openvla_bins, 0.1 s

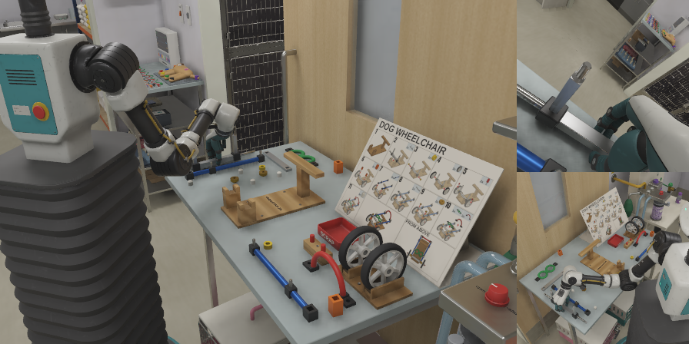R -157 -44 1817, 5 91 42, -49 -34 80, 22, tips 15 28 124, 24 64 126, 6 65 125, -10 40 66, -21 39 59. Base. Camera 734, -5 -91 -42

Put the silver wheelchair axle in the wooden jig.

128 128 128 128 128 128 38 128 129 128 128 130 127 128 127 128 128 128 128 128 128 128 128 128 128
